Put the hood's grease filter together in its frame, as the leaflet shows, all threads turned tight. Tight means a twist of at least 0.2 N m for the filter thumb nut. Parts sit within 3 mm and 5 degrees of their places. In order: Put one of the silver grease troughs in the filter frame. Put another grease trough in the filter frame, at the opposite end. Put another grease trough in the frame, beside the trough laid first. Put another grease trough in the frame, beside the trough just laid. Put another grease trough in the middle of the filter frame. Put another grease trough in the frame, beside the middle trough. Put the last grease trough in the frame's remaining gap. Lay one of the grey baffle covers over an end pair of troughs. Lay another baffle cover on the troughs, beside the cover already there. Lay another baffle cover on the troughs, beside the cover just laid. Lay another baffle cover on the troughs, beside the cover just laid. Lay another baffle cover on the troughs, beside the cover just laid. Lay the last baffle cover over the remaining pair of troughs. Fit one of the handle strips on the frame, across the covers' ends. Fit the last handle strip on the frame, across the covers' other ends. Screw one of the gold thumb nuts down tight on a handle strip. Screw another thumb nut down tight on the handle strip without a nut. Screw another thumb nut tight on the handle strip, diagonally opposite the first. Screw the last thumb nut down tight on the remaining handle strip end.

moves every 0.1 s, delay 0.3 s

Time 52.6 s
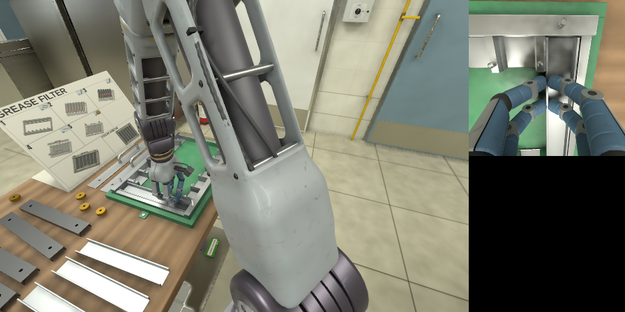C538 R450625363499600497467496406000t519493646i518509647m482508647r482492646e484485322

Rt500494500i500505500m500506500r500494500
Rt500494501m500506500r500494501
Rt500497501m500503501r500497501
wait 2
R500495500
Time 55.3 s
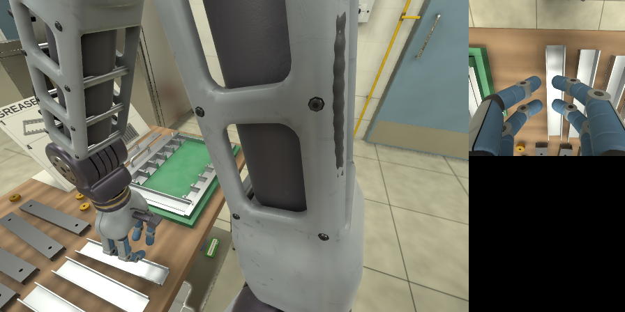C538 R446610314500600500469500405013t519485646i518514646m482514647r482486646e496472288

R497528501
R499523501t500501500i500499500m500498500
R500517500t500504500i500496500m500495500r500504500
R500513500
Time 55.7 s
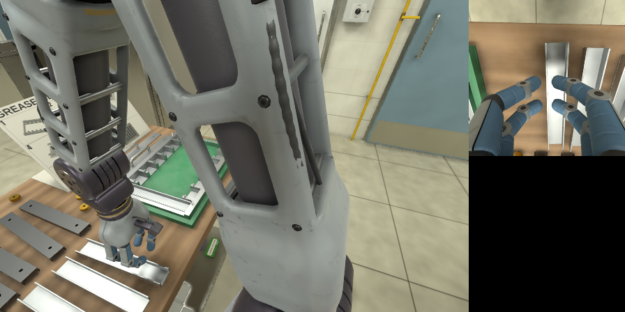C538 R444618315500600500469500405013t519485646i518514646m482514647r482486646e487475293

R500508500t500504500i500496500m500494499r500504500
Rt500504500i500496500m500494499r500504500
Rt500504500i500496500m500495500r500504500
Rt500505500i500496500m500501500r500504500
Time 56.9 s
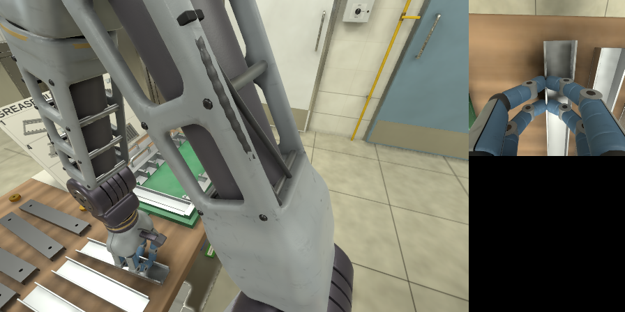C538 R444626315500600500469500405000t519493645i518505645m482505645r482493645e479479297

R500469535500526500500
R501482551500538500500
R503493557500543500500
R503499558500543500500
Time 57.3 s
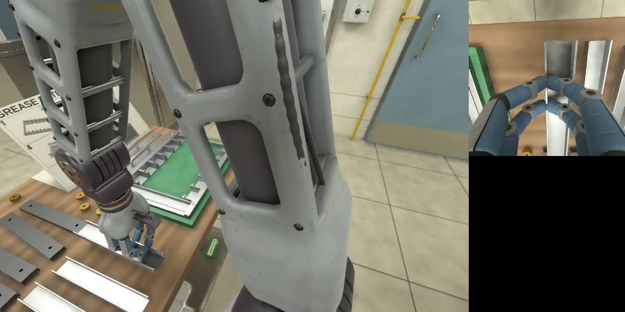C538 R444613319500600500459500409000t519494645i518505645m482505645r482493645e490474292

R502501558501543500500
R502500558501543500500
R502500558501544500500
R503500558500544500500
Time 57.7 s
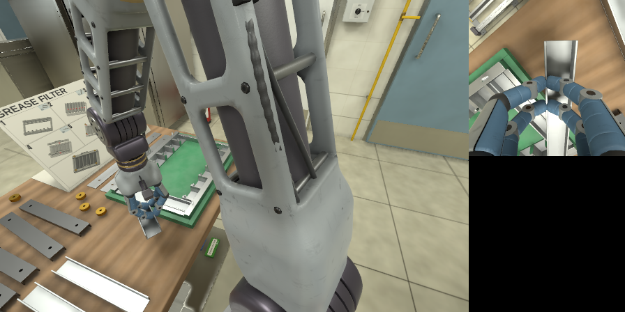C538 R445610342500600499415499447000t519494645i518505645m482505645r482493645e491475300

R502500558501543499500
R502500558501543499500
R502500558501543500500
R503501558501544500500
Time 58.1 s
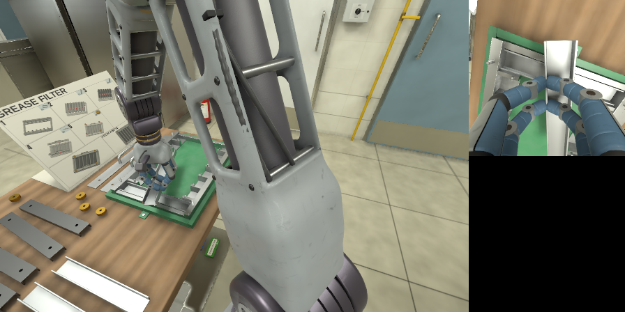C538 R446610366500600499400500507000t519494645i518505645m482505645r482493645e488480313

R502500558501544500500
R502500558501543500500
R503500558501543500500
R503501558500543499500
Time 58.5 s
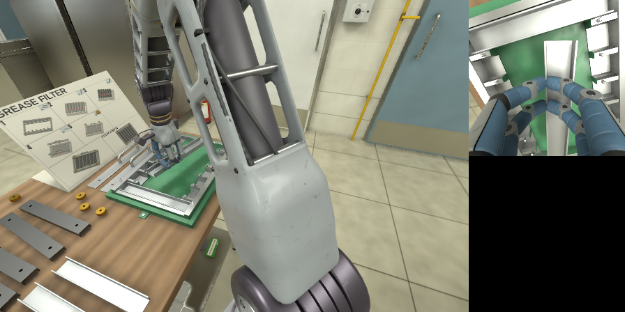C538 R448610389500600499422501563000t519494645i518505645m482505645r482493645e486487326

R502502558500544499500
R502503557501542500500
R502504553501540500500
R502503545501534500500
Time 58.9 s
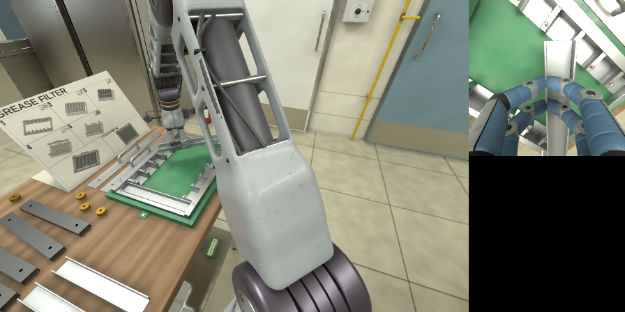C538 R449610413500600499472501596000t519494645i518505645m482505645r482493645e485497340

R501503534501526499500
R501501520501515499500
R500501509500507500500
hold
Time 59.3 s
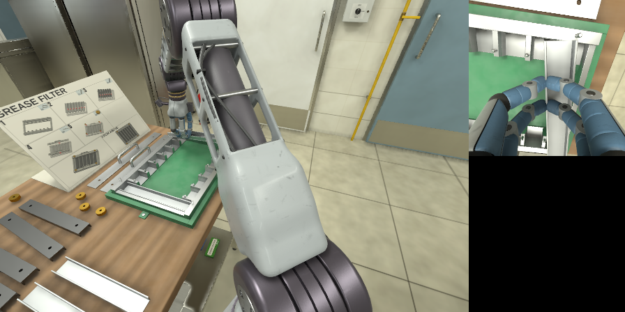C538 R450612433500600499524501597000t519494645i518505645m482505645r482493645e484510353

R500500500501500500500
hold
hold
R502503500503501498500
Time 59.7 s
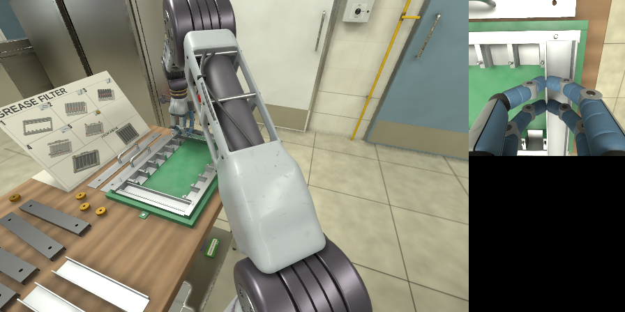C538 R450612437500600499534501594000t519494645i518505645m482505645r482493645e484514357

R503505500505502498500
R502507499505501499500
R500507500
R499507500501499501500
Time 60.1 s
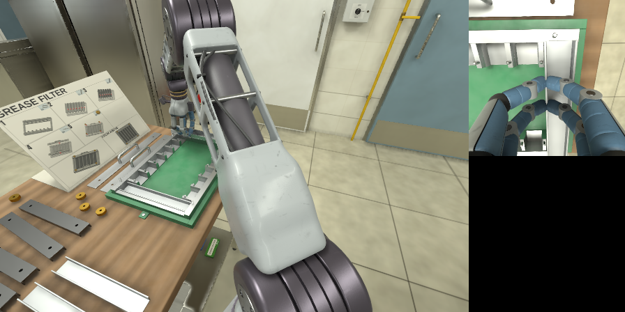C538 R451613437501600503535497594000t519494645i518505645m482505645r482493645e484513356

R500505500501499502500
R501504500501500503500
R501504500501500502500
R503505499
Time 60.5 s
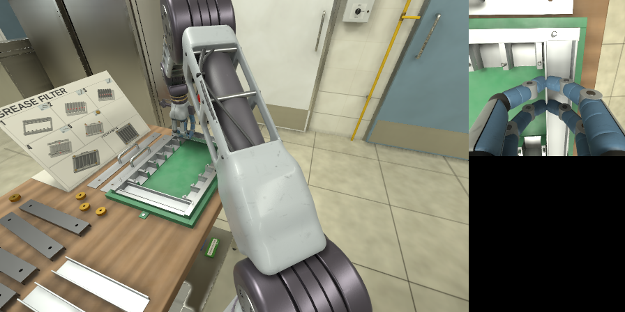C538 R451616437500600506534494594000t519494645i518505645m482505645r482493645e484512355

R504504498
R503505499499500499500
R500506500499500498500
R500508500499500497500
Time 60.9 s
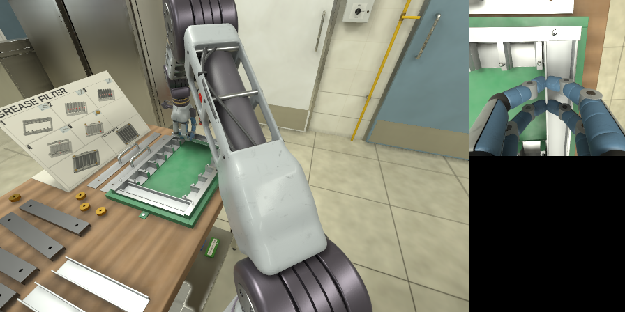C538 R451618437498600507534494594000t519494645i518505645m482505645r482493645e485512355

R500509500499500497500
R500510501499500498500
R499511501499500498500
R499509500t500531479i500458464r500543464
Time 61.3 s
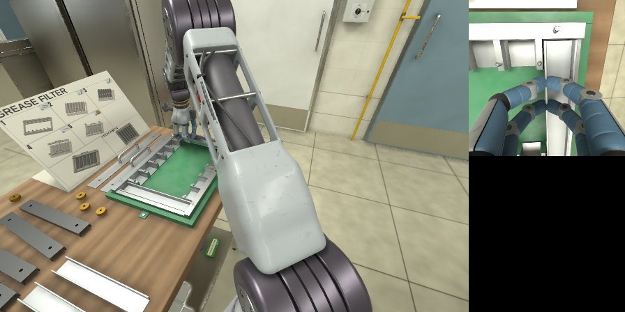C538 R451620437501600506534494594000t519494645i518505645m482505645r482493645e484513356

R500507500
hold
hold
R500500500
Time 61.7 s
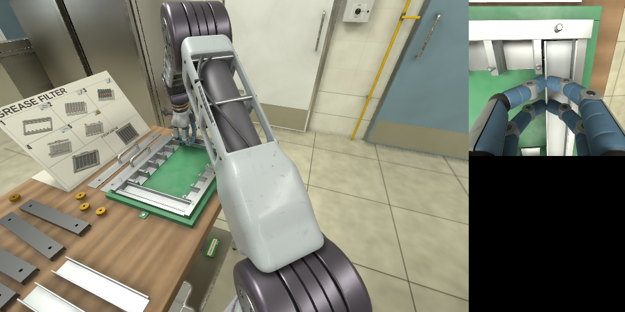C538 R451624437503600505534494594000t519494645i518505645m482505645r482493645e482517358

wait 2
Rt500517491i500475485m500475485r500525485
Rt500499500i500499500m500499500r500501500
Ri500501500m500501500r500499500
hold
Rt500500499i500500499m500500499
Rr500500499
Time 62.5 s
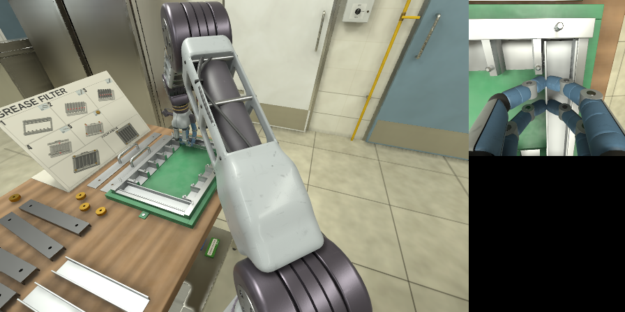C538 R451625437503600505534494594000t519493646i518506646m482506646r482492646e482517358

Rt500497500i500502500m500502500r500497500
Rt500497500i500503500m500503500
hold
Ri500503500m500503500
Rt500499500i500503500m500503500r500498500
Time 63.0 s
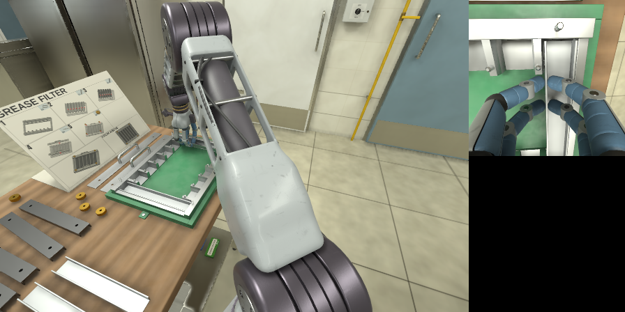C538 R451625437503600505534494594003t519490645i518509646m482509646r482490646e482517358

Rt500499501i500502501m500503501
R500495500t500499501i500502501
R500486500t500499501r500499501
R498474495t500499500i500501500m500501500
R495463487t500499500
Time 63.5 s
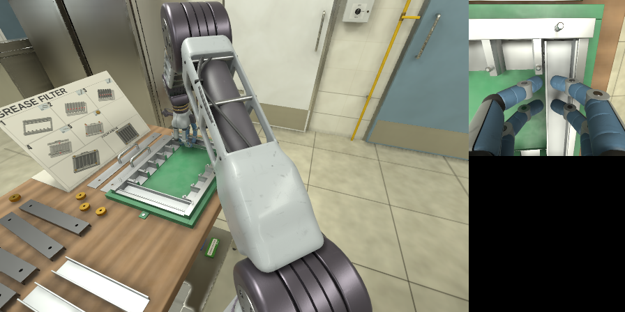C538 R451625437503600505534494594010t519487646i518513646m482513646r482487646e482517358

R490465471
R485478453499500500500
R481492440
R480498436
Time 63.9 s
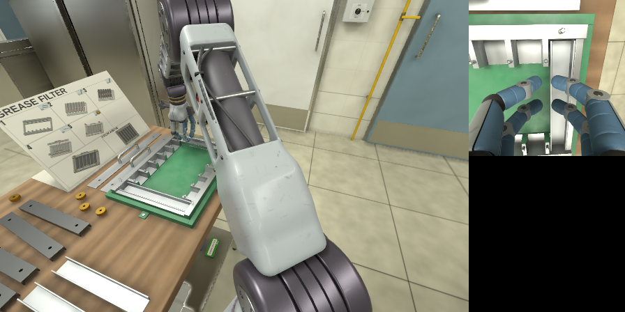C538 R450613433503600505534494594012t519486646i518514647m482514646r482486647e483511354

R480499435499501500500
R480499435498501501500
R479499436
R480500436
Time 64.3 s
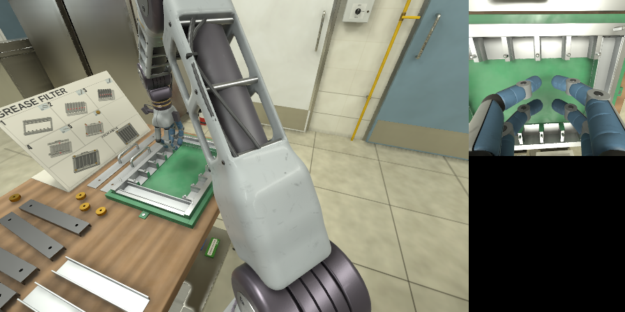C538 R442610410503600505534494594012t519486646i518514647m482514646r482486647e481498340

R480500435
R480500435498500500500
R479500436
R480500436498500501500
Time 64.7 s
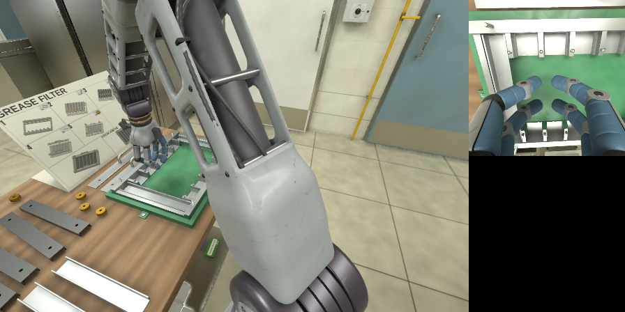C538 R434610383502600504535496594012t519486646i518514647m482514646r482486647e479489326

R480499436
R480499436
R479500436
R480500436498500501500
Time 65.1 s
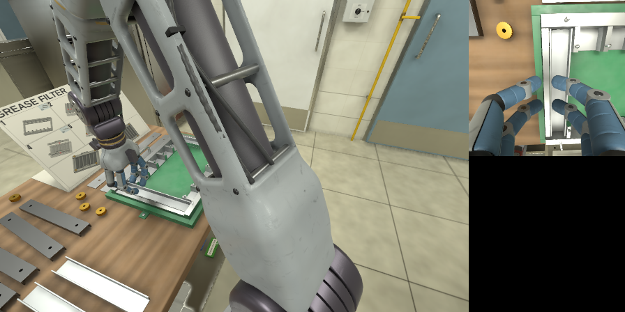C538 R425610357501600502535497594012t519486646i518514647m482514646r482486647e477484313

R481500438
R482499441
R483500450
R488500462498501500500
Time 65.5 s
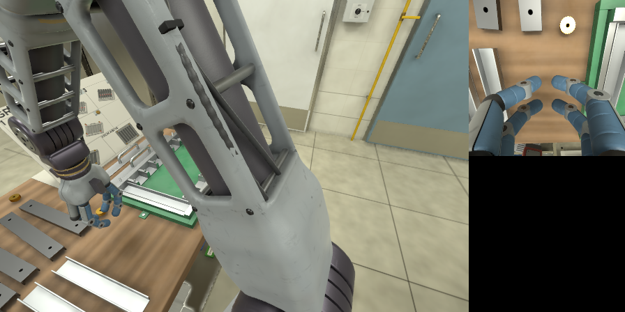C538 R417610331501600501535499594012t519486646i518514647m482514646r482486647e475481300

R493501477
R497500490
hold
hold
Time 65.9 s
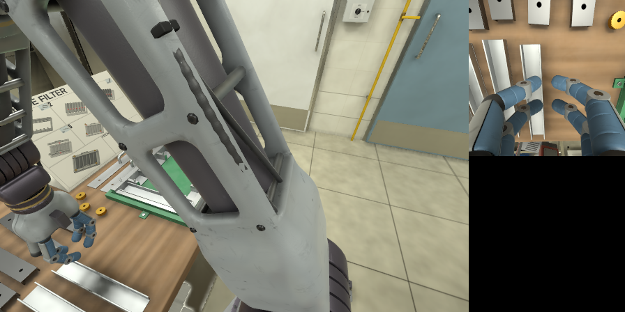C538 R411610312501600500535500594012t519486646i518514647m482514646r482486647e473480292

R501507500
R501515500
R502525500
R502529499
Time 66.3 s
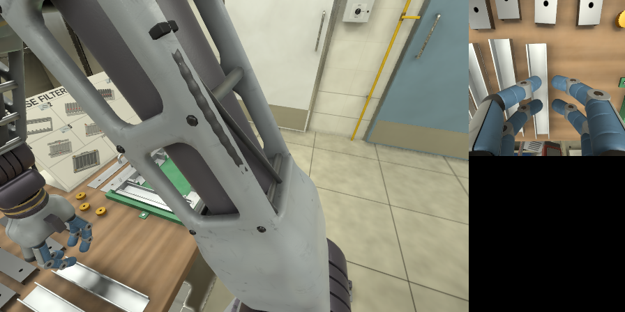C538 R410610311500600500536500593012t519486646i518514647m482514646r482486647e473480291

R502528499
R501523499t500501500i500498500m500499500r500502500
R501517500t500504500i500495500m500495500r500506500
R500514500
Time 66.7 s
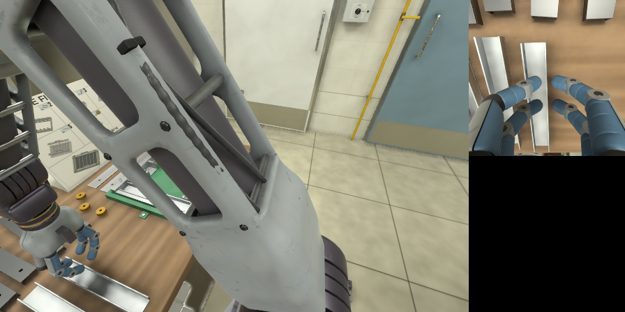C538 R411620311501600499536500593012t519486646i518514647m482514646r482486647e467483293

R500508500t500504500i500495500m500495500r500506499
Rt500504500i500495500m500495500r500506499
Rt500504500i500495500m500495500r500501500
Rt500504500i500499500m500499500
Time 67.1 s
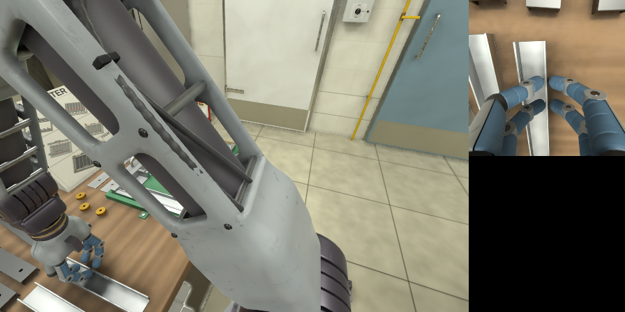C538 R411627311500600499535500593005t519489646i518510647m482510647r482491647e462486294

Rt500506497i500489495m500490495r500511495
R500501500t500519489i500471482m500471482r500530482
Rt500530479i500458466m500458467r500543466
R500496500t500532477i500455462m500456463r500545462
R500489500t500531478i500456463
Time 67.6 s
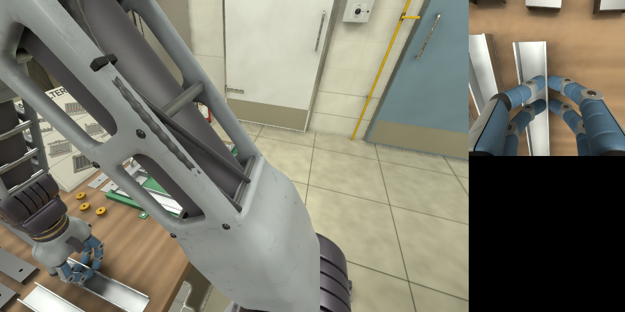C538 R411627311500600499535500594000t519492647i518508647m482508647r482492647e462487295

R500479501
R500470502
R503465513
R508468530500499500500
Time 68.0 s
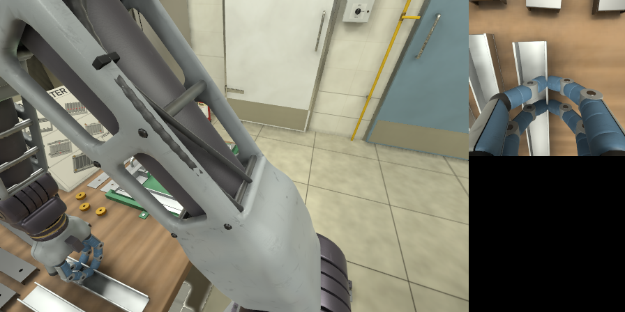C538 R411626311500600499535500593000t519494645i518506646m482506646r482494646e463486294

R512478546
R515489555
R516497559
R517500560
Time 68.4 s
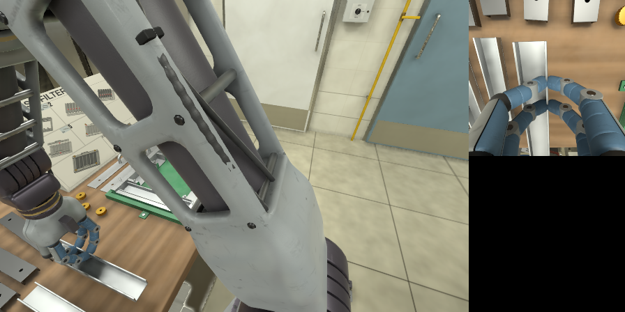C538 R413613316500600500535500594000t519494645i518506646m482506646r482494646e472481294

R516501561
R516501561501499500500
R516502560
R516504559
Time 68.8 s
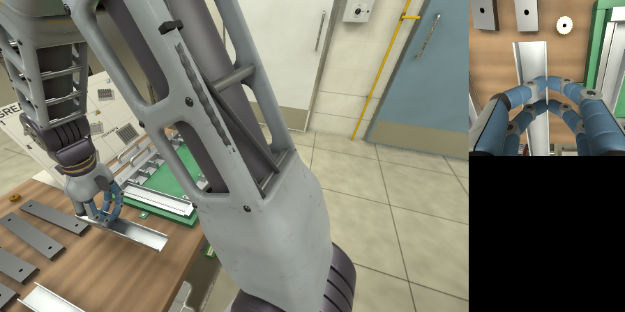C538 R419610339500600499535501594000t519494645i518506646m482506646r482494646e476482304

R516507557
R515509553
R512510544
R509508533
